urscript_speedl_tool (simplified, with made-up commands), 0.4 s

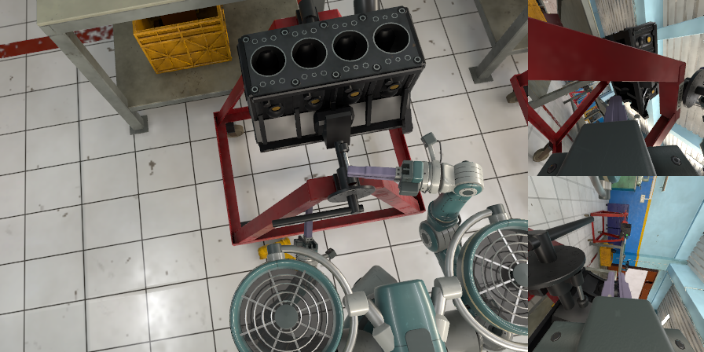R 144 862 269, -98 14 13, -14 -99 1, 5. L 65 1209 264, 4 -48 87, 25 -84 -48, 0. Camera 1690, -6 96 29, 100 6 0

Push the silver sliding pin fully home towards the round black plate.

right: speedl(in_tool([-0.182, -0.109, -0.035, -0.14, -0.02, -0.01]), a=5)
right: rq_move(250)
left: speedl(in_tool([0.000, 0.000, 0.000, 0.00, 0.00, 0.00]), a=5)
left: rq_move(255)
